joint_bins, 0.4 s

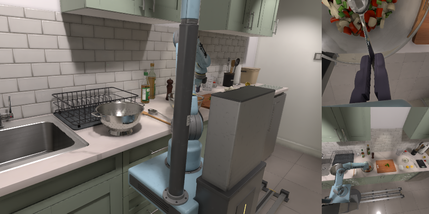R joints 35 26 -34 96 9 59 67, 345 -459 1076, 18 -17 -97, 28 -93 22, 7. Torso joints 514. Base. Camera -441 653 1351, 68 -67 -29, -69 -72 5

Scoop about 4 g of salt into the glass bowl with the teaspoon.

79 124 98 145 83 82 189 1 128 128 128 128
